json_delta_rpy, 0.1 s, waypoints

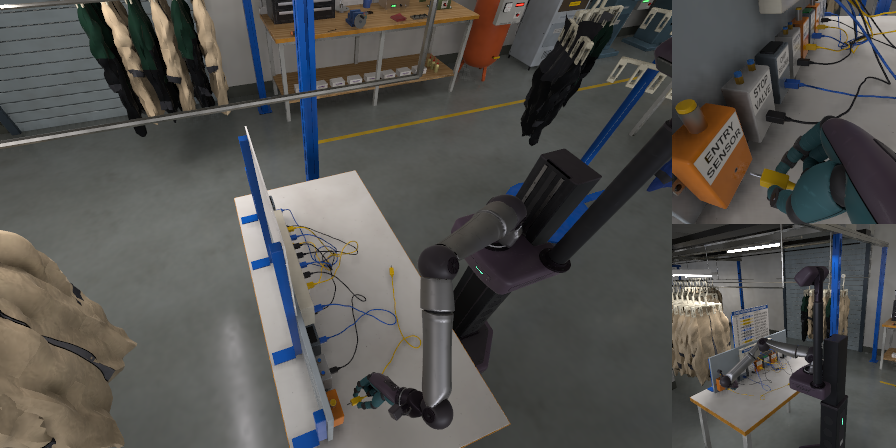R 641 275 58, 64 1 -77, 1 -100 0, 4, tips 15 34 124, 16 61 125, 6 45 64, -10 43 57, -22 42 52. Base. Camera 790 452 1087, -23 -61 -76, -94 34 1

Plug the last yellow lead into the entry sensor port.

{"arm": {"position": {"x": 5.6, "y": 0.8, "z": 1.2}, "rotation": {"roll": -0.3, "pitch": 8.0, "yaw": -2.1}, "grip": 0.00, "thumb": {"thumb_x": 0.9, "thumb_y": 7.2, "thumb_z": -1.8}, "index": {"index_x": 0.8, "index_y": -6.4, "index_z": -1.9}, "middle": {"middle_x": 0.3, "middle_y": -0.1, "middle_z": -0.5}, "ring": {"ring_x": -0.6, "ring_y": 0.5, "ring_z": -0.3}, "little": {"little_x": 0.4, "little_y": 0.0, "little_z": 0.1}}, "base": {"forward": 0.0, "left": -0.5, "turn_left": 0.0}}
